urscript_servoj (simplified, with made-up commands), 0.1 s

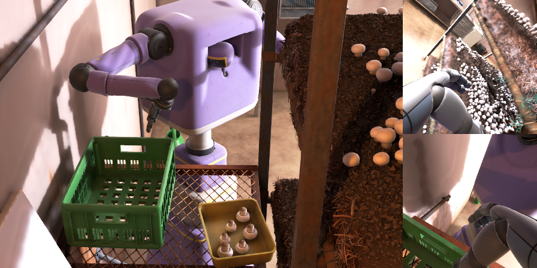R joints 4 86 -10 130 -68 106 97, 188 -400 226, -15 -33 -93, -71 69 -12, 83, tips 17 -9 105, 26 89 107, 7 89 107. L joints 23 32 23 120 60 -81 95, 494 361 394, 54 -84 -11, -73 -53 43, 83, tips 17 11 104, 26 -92 107, 7 -92 107. Torso joints 515. Camera 1552 -1401 1168, -64 58 -51, 68 73 -2
right: servoj([0.0729, 1.5019, -0.1705, 2.2762, -1.1790, 1.8530, 1.6847])
right: rq_move(0)
right: set_thumb([0.017, -0.009, 0.105])
right: set_index([0.026, 0.089, 0.107])
right: set_middle([0.007, 0.089, 0.107])
left: servoj([0.3972, 0.5655, 0.3935, 2.0908, 1.0394, -1.4096, 1.6514])
left: rq_move(0)
left: set_thumb([0.017, 0.011, 0.104])
left: set_index([0.026, -0.092, 0.107])
left: set_middle([0.007, -0.092, 0.107])
set_torso([0.515])

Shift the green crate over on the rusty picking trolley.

right: servoj([0.0759, 1.4557, -0.1954, 2.2500, -1.2319, 1.8708, 1.6722])
right: rq_move(22)
right: set_thumb([0.017, -0.004, 0.106])
right: set_index([0.026, 0.085, 0.107])
right: set_middle([0.007, 0.085, 0.107])
